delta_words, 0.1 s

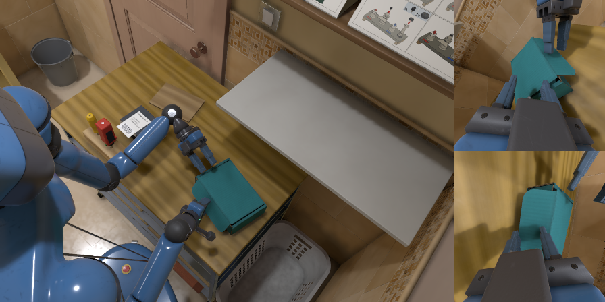R -5 1178 491, 34 69 64, 32 -73 61, 42. L 1 1115 627, 60 41 -69, -62 78 -8, 52. Base. Camera 1241, 6 85 53, 100 -7 0

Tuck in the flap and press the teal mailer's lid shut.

R left 2 up 16 away 3 tipaway 5 tipright 3 open 1 L right 6 down 9 away 1 ccw 1 B500500500
